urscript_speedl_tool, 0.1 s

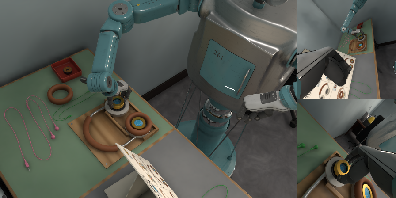R -29 917 771, 0 100 0, 66 0 75, 48, tips 15 14 124, 21 78 125, 4 76 125. L 357 661 512, 0 100 0, 99 0 -14, 0, tips 21 -44 80, 18 -45 123, 6 -44 75. Base. Camera 969, 8 75 65, 99 -10 0

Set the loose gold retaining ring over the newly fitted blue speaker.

speedl(in_tool([0.000, 0.000, 0.026, 0.00, 0.00, 0.00]), a=5) # right
rq_move(166) # right
set_thumb([0.000, 0.000, 0.000]) # right
set_index([0.000, 0.000, 0.000]) # right
set_middle([0.000, 0.000, 0.000]) # right
speedl(in_tool([0.000, 0.000, 0.000, 0.00, 0.00, 0.00]), a=5) # left
rq_move(255) # left
set_thumb([0.000, 0.000, 0.000]) # left
set_index([0.000, 0.000, 0.000]) # left
set_middle([0.000, 0.000, 0.000]) # left
set_base([0.000, 0.000, 0.00])
